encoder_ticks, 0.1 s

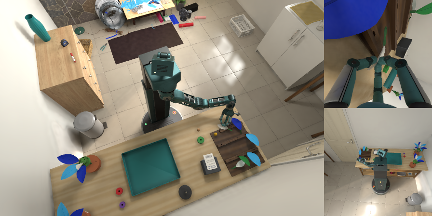R joints -69 44 66 -20 -101 119, 398 409 43, 62 -53 -59, 17 -63 75, 2, tips 0 -11 151, 7 4 150, -7 4 150. Torso joints 555. Base. Camera 625 -257 1478, -37 15 -92, 39 92 -1
1265,2547,2795,1823,903,3403,2,0,-11,151,7,4,150,-7,4,150,555,0,0,2048

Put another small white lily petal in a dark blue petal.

1265,2557,2818,1820,871,3391,0,0,-4,147,1,0,146,-1,0,146,555,0,0,2048
